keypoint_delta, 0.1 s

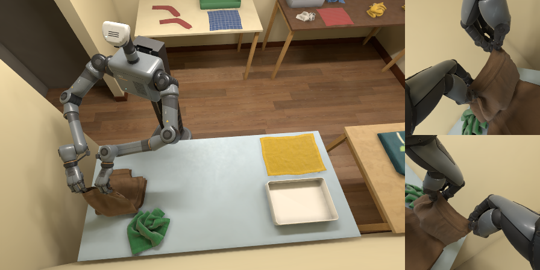R -657 1075 237, 8 88 -46, 36 -46 -81, 0, tips 16 46 121, 24 54 124, 6 54 123, -13 49 121. L -541 1100 236, 8 88 -46, 25 43 87, 1, tips 14 -35 124, 24 -51 125, 6 -55 127, -13 -48 121. Base. Camera 1329, 0 88 47, 100 0 0

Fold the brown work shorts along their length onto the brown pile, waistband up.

R497518523498498496497498496t505523488i498483492m500493497r500500500 L496518520498497492500500500t507465483i498522489m500515492r500500500 B500500500
